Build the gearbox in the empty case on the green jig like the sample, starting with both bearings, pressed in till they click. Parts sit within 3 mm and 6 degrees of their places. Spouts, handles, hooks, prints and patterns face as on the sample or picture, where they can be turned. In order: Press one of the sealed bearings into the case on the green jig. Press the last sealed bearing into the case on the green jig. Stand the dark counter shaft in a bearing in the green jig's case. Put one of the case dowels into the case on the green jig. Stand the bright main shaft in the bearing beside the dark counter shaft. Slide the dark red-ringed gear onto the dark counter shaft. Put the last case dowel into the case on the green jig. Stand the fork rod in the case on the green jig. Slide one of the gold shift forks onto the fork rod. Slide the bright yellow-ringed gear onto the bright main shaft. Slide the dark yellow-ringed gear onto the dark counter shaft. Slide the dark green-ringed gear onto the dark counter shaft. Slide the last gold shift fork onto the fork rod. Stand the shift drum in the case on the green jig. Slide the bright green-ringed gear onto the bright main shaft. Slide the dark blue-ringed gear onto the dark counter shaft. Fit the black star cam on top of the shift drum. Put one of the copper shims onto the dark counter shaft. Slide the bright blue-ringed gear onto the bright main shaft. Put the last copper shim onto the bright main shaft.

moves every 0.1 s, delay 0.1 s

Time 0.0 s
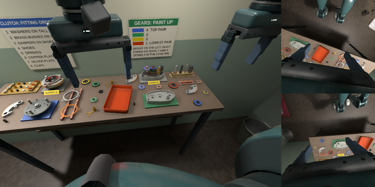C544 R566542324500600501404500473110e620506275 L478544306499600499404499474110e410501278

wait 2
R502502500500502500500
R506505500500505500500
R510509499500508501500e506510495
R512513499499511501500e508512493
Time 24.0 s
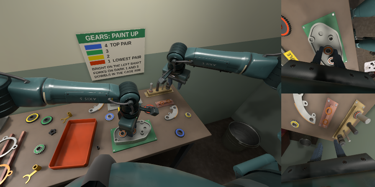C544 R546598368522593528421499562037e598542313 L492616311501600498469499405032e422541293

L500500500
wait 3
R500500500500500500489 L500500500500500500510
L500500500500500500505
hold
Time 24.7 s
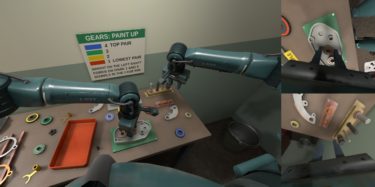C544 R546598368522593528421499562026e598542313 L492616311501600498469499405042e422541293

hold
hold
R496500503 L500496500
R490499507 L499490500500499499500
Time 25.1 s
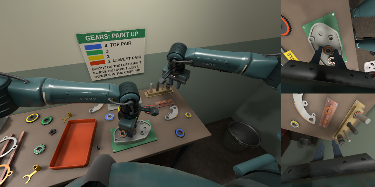C544 R546598368522593528421499562026e598542314 L492615311501600498469499405037e421541293

R481497513 L490488495500494497500
R473496519 L478489489499490496500
R467496522 L469491485499487494500
R467498523 L464494483499485493500
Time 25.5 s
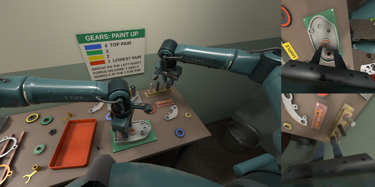C544 R537596374521594528421500562026e590542318 L486611308505600498479499402037e415539290

R476501517501500499500 L463498482499484493500
R485504511 L462500482499483493500
R493504505 L463503482500484493500
L464507483500484493500
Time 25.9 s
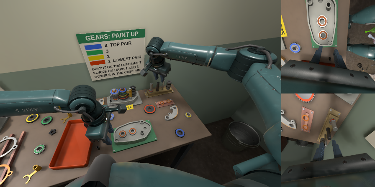C544 R528597381522593529421500562026e577542323 L468610300518598501506500400037e389540273

L472511487500487494500
L484514493500491496500
L494510497500495498500
hold
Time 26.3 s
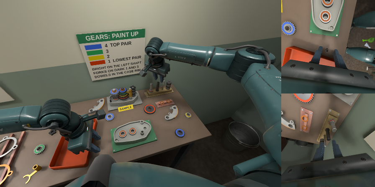C544 R528597381522593529421500562026e577542323 L460615296524597504521499402037e380544262

L500501500
hold
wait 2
R500507503
R500514506499500500500
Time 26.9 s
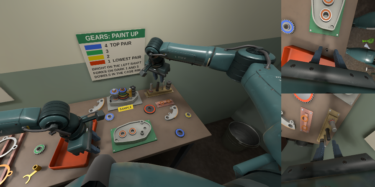C544 R528597381522593529421500562026e577542323 L460615296524597504521499402037e380544263

R500520504
R500521501
R500521500
R500517501
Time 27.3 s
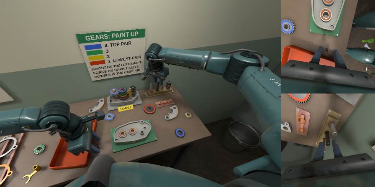C544 R528606382523593528421501562026e575547324 L460615296524597504521499402037e380544263

R500510500
hold
hold
R500500500500500501474
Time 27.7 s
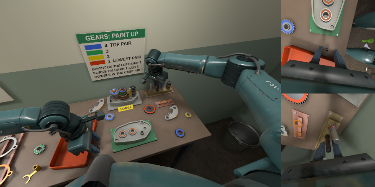C544 R528610383522593528421500562026e575548324 L460615296524597504521499402037e380544263

hold
hold
hold
hold
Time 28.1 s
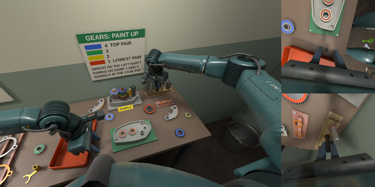C544 R528610383522594528421500562013e576548323 L460615296524597504521499402037e380544263

hold
R500498500
R500492500
R500484500
R499476500
R499473498500499499500
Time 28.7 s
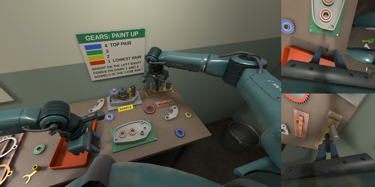C544 R528605382522594528421500562013e576545323 L460615296524597504521499402037e380544263

R496479491500493499500
R492487480500486500500
R487492468500478500500
R482495457500471500500
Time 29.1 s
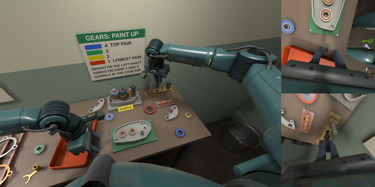C544 R525597377518593531413500549013e581542322 L460615296524597504521499402037e380544263

R479499452500468500500
R479500451500467500500
R479501450500467500500
R479501450500467500500
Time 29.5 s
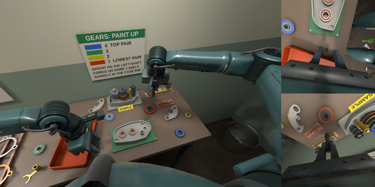C544 R516596356501593537400500504013e589542319 L460615296524597504521499402037e380544263

R478502450499467500500
R477502450499467500500
R475501451500468500500
R473501452500468500500
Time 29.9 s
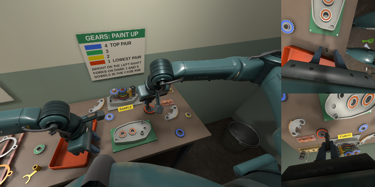C544 R506597335484593533410500456013e589543319 L460615296524597504521499402037e380544263

R469502455500468500500e483498509
R468504461500470500500 Le499497500
R476506473500477500500
R486509485499486500500
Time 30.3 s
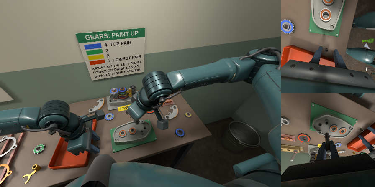C544 R493598317471593523439501421013e581542322 L460615296524597504521499402037e380543263

R494507494499493500500
hold
hold
hold
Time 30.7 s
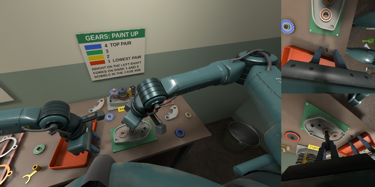C544 R491600314469593520447500415013e580544323 L460615296524597504521499402037e380543263

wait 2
R501502501
R501504501
R501505500
R500504500
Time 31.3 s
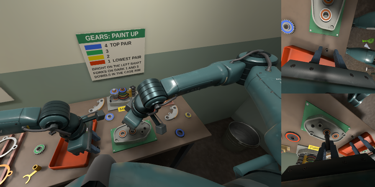C544 R491602315470593520446500416013e580544322 L460615296524597504521499402037e380543263

R500504500
R500505500
R500506501
R500506501
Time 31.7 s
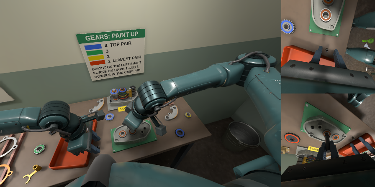C544 R491603315470593520447500416013e580545322 L460615296524597504521499402037e380543263

R500507501
R500508501
R499508501
R499508501
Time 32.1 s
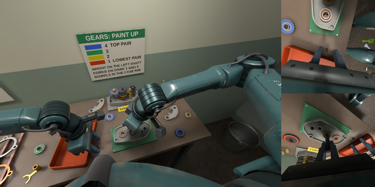C544 R491605315469593520447500415013e580546322 L460615296524597504521499402037e380544263

R500508501
R500508501
R500509501
R500500501
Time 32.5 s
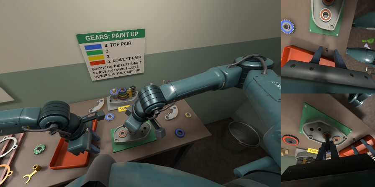C544 R491606315470593520447500416013e580547322 L460615296524597504521499402037e380544263

hold
hold
hold
hold
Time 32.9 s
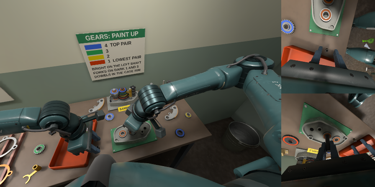C544 R491606315470593519446500416013e580547322 L460615296524597504521499402037e380543263

hold
L500502500500500500484
L499503500
L498505501
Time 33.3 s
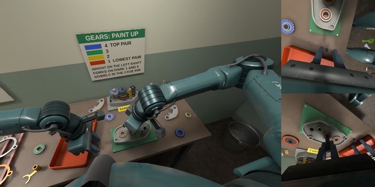C544 R491606315470593519446500416013e580547322 L460615296524597504521499402023e380544263

L498507501
L499511501
L500513501
L500509500
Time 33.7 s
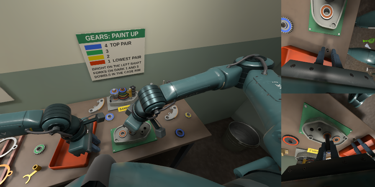C544 R491606315470593519446500416013e580547322 L459620296524597504521499402021e381546263

hold
hold
hold
R500500501500500500513 L500500500500501501478
hold
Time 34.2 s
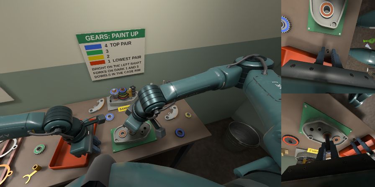C544 R491606315470593519447500416013e580547322 L459620296524597504521499402021e381546263

L500500501500500500500
hold
R500499499 L500500500
R500493499
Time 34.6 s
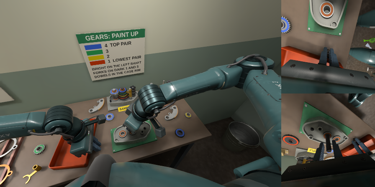C544 R491606315470593519446500416026e580547322 L459620296524597504520499402009e381546263

R500485499
R501479500
R502476502500501500500
R505481512499505498500
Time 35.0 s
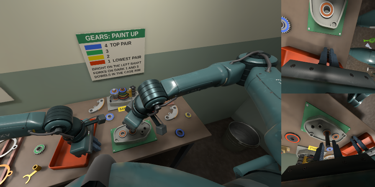C544 R491599315470593519446500416026e581542322 L459620296524597504520499402009e381546263

R509489524498509496500 L500499500
R513495534496513495500 L500493500
R517497540496515495500 L501484500
R518499542496515495500 L504472502
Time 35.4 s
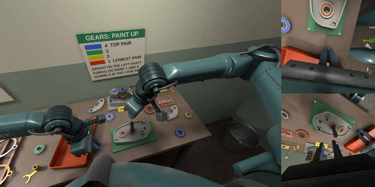C544 R496595326478596519434500425026e583539321 L459618296524597504520499402009e380545263

R517500543495516495500 L509463506
R517500543495516496500 L519461511
R517501542495516496500e500499501 L528464516e520480526
R517501541495515496500e495497502 L535470520e528482531
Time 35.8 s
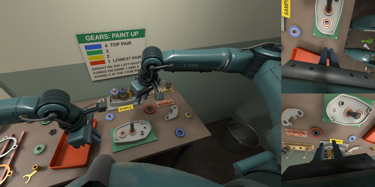C544 R504594344488598516418500442026e583539321 L465603300524597504520499402009e385537270

R516502541494515496500 L539475522e533486532
R516502542494516497500 L541480523
R517503541494516497500 L541484524
R516504540494515497500 L542490525501500499500
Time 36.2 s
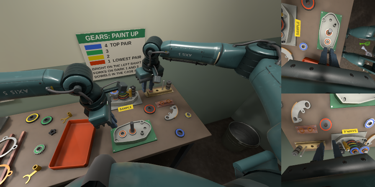C544 R511595362496600508407499463026e579538323 L482593309523597503520499402009e401532283

R514505538495514498500 L541498525
R511506529496512499500 L537510522
R508506519498508499500 L532522519
R503504509 L522533514
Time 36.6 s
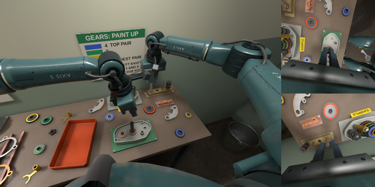C544 R517598376500600500402500482026e571540325 L499594319524597504520499402009e417535291

R501501502500501500500 L512538508501501500500
R500500500 L504532504
L502522501
L500511500
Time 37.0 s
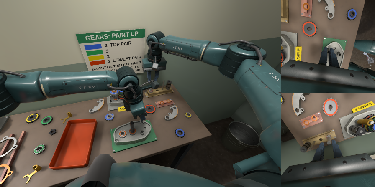C544 R518598378500600500401500484026e571540325 L504608322524597504519499402009e422542293

hold
hold
hold
hold
L499502501500499500500
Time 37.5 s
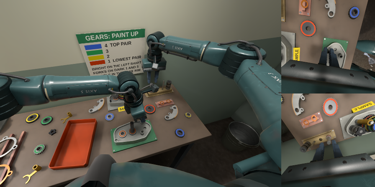C544 R518598378500600500401500483026e571540325 L504610322524597504519500402009e422543293

L498504501499498500500
L499505500
L500505500
L500505500
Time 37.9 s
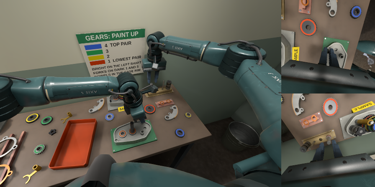C544 R518598378500600500401500483026e571540325 L503611322524597504521499402009e422544293

L500506500
L500500500
hold
hold
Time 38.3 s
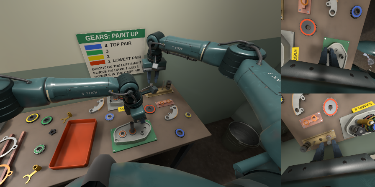C544 R518598378500600500401500484026e571540325 L503612322524597504521499402009e422544293

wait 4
L500501500
L500504500
L500506500
L500509500
L499511500
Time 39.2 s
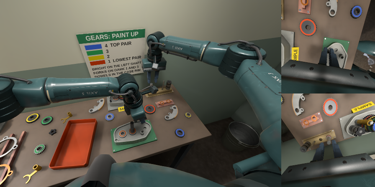C544 R518598378500600500401500484026e571540325 L504612323524597504521499402009e422545293

L499513500
L499515500
L499516500
L499518500
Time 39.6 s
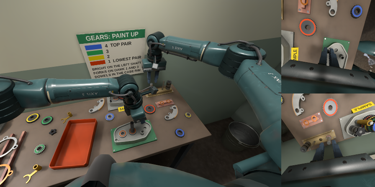C544 R518598378500600500401500484026e571540326 L504613323524597505521499402009e422545293

L499520500
L499520500
L499522500
L499524500
L500501502500500500500
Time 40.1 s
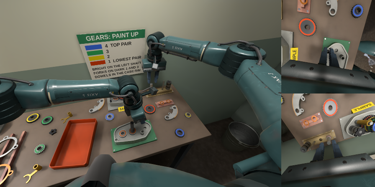C544 R518598378500600500401500483026e571540326 L504614323524597505521499402009e422546294

L500501501
R500500501
hold
L500501501500500500500
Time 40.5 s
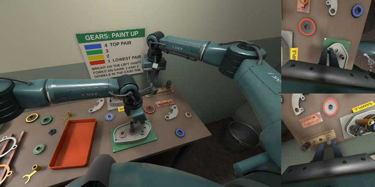C544 R518598378500600500401500484026e571540325 L503613323524597504521499402009e422545293

hold
R500501500
R499505502 L500501500500500501500
R498512504
R499518504
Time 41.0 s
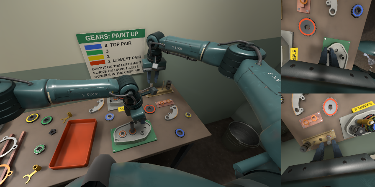C544 R517599378500600500401500483026e570541325 L503613323524597504521499402009e422545293

R500521502
R500520501
R499518500
R500511500
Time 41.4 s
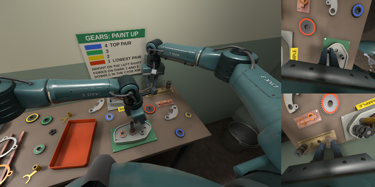C544 R517608379500600500401500484026e569545325 L503613322524597504521499402009e422545293

R500505500
hold
hold
R500500500500500500473 L499501500500500500513
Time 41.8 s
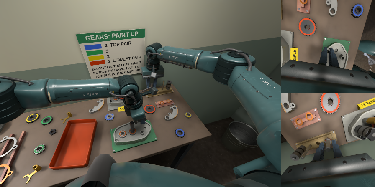C544 R517610379500600500401500483026e569546325 L503613323524597504521499402009e422545293

hold
L500501500
hold
hold
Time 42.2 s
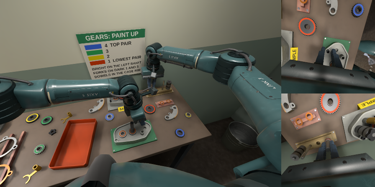C544 R517610379500600500401500483014e569546325 L503614322524597504521499402022e422545293

L500494500
L501485500500499501500
L498471499500497501500
L493458497500494501500
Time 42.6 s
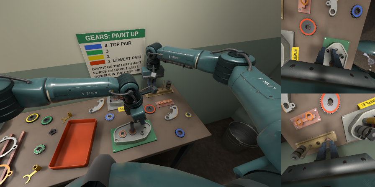C544 R517610379500600500401500483013e569546325 L503609322523597504522499402022e422542293

R500494500 L483453494499493501500
R500485500 L474457490499493502500
R498479496 L464466486499492502500
R496480488 L457477483499492502500
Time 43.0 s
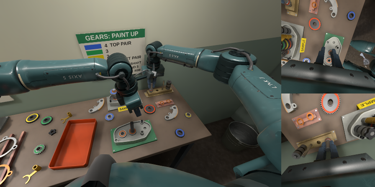C544 R517607379500600500401500484013e569544325 L496592320520598506531499405022e415533290

R491480475 L451487481499492501500
R486480462 L449494480499492502500
R482480453 L449500479499492502500e458497467
R481481450 L449504480499492502500e461497464
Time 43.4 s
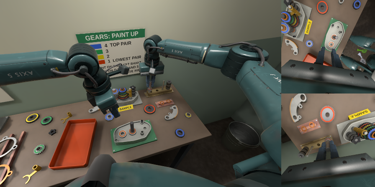C544 R512597366500600501401500483013e575539324 L474585311517598508544500410022e393528276

R481483449 L449506480499492502500
R481484449 L449506480499492502500
R481484449 L449506480499493502500
R479483450499499500500 L449506480498493502500
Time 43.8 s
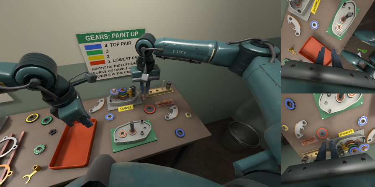C544 R504590344500600501401500484013e576536324 L451587302514599509554500416022e377530257

R477482451 L449506480498492502500
R476482451e479486504 L449506479499492502500
R475483456 L450506479499492501500
R473485462 L449506480499492501500
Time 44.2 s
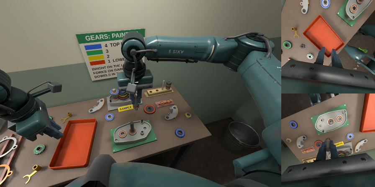C544 R494583323500600500402500483013e567531326 L429590294511599508564500423022e368534235

R475499471 L448506480499492502500
R480517479 L448506479498492502500
R487533488 L449505480498492502500
R492542493 L449505480499492502500
